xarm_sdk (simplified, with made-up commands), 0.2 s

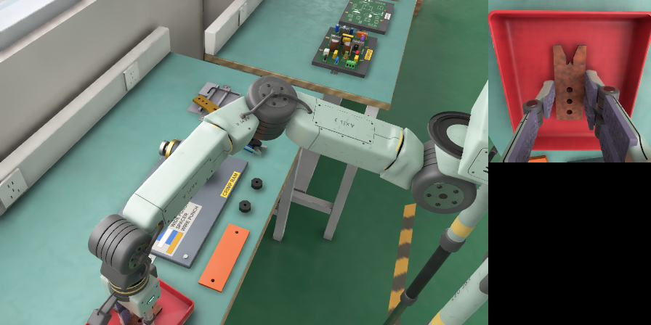R 636 443 25, 0 0 -100, 100 -9 0, 33. Base. Camera 344 685 806, 28 -64 -71, -89 -46 6
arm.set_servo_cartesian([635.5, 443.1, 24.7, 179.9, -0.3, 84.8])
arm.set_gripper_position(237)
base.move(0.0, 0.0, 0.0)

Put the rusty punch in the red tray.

arm.set_servo_cartesian([635.6, 443.0, 23.0, 179.9, -0.4, 84.8])
arm.set_gripper_position(195)
